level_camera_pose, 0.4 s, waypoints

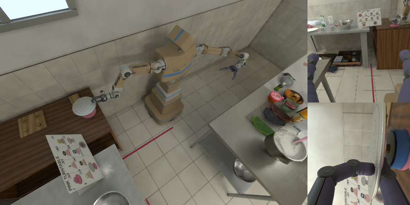R -488 1092 649, -87 -9 -48, -8 100 -5, 5, tips 0 14 120, 0 35 158. L 787 953 942, -79 7 -61, -61 5 79, 126, tips 0 75 146, 0 -74 147. Base. Camera 1235, 6 85 52, 100 -7 0
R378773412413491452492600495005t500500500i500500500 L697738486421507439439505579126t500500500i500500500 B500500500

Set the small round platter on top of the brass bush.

R378776412413490452492599494000t500510484i500469497
